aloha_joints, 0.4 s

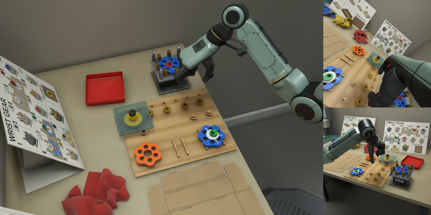R joints 13 15 108 32 -100 -48, 591 1 975, 1 -1 -100, 68 73 0, 38, tips 20 15 144, 21 91 134, 8 52 90, -13 48 80. Torso joints 720. Base. Camera 263 716 1786, 34 -53 -77, -85 -52 -2
[0.226, 0.263, 1.877, 0.555, -1.740, -0.844, 0.33, 0.020, 0.015, 0.144, 0.021, 0.091, 0.134, 0.008, 0.052, 0.090, -0.013, 0.048, 0.080, 0.720, 0.000, 0.000, 0.000]

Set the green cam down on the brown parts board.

[0.162, 0.105, 2.094, 0.583, -1.818, -0.831, 0.20, 0.022, 0.026, 0.128, 0.022, 0.083, 0.131, 0.008, 0.052, 0.089, -0.013, 0.048, 0.080, 0.720, 0.000, 0.000, 0.000]
